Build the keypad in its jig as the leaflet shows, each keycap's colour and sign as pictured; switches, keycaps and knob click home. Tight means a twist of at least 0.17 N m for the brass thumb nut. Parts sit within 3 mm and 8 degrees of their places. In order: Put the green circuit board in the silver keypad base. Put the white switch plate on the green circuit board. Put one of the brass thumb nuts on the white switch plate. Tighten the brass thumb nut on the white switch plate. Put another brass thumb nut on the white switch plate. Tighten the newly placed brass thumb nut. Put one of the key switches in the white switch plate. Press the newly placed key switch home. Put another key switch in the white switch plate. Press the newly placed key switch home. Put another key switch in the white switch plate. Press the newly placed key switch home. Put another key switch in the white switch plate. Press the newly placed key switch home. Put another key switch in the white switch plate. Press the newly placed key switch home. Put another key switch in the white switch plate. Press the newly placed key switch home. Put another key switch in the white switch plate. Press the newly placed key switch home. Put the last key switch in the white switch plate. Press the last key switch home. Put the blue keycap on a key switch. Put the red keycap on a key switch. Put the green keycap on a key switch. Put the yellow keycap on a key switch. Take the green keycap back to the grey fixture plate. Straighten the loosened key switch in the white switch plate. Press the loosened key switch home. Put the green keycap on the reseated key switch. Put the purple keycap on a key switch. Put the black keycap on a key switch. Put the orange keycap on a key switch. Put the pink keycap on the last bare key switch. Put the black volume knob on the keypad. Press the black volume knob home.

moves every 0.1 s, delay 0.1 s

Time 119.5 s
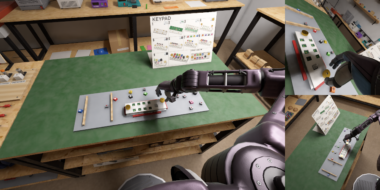C552 R524621343500600499438501579032t513517604i520562605m505562605r492534556l482533550e596554299 E476552

Rt500499500i500501501m500499500
Rt500494501i499508502m500493497
Rt500484501i496518501m499482483
Rt500477500i494523499m500476467
Rt500478498i495519497m501483463
Ri496510497m501494476
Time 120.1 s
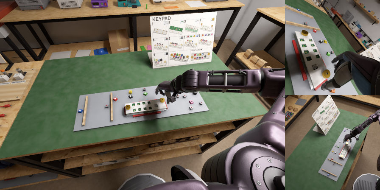C552 R524621343500600499438501579050t512499605i516583606m504539581r492534556l482533550e596554299 E476552

hold
Rm500500496
hold
R498498502500502500500t500511501i499488500
R497496507501505500500i500488500
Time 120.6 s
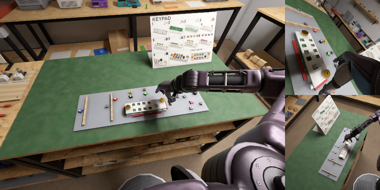C552 R524621343500600499438501579059t512489603i513585605m505537563r492534556l482533550e596554299 E476552

R496497517501512500500t500515501
R494501529502520501500t500512500i500491499
R493506538502526501500t500512500i500488500e477500526
R492509541503528501500t500512500i500487500
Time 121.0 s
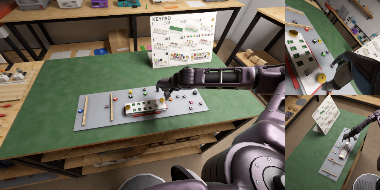C552 R523621350499600500451499587037t512505605i513572605m505537562r492534556l482533550e593554303 E476552

R492512536503525500500t500510500i500490500
R494516525503518500500t500509500i500495500
R497514513502511500500t500501499i500496499
R499508504t501515496i502481495m500500498r500500498l500500498
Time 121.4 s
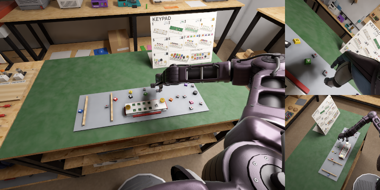C552 R521626364499600503481496598018t512517605i513559605m505537562r492534556l482533550e583556313 E476552

Rt500504499i500496499m500500501r499500500l501500500
Rt502519495i503484495m500500499r500500498l500500499
Rt500496502i499510503m500500501r500500501l500500501
hold
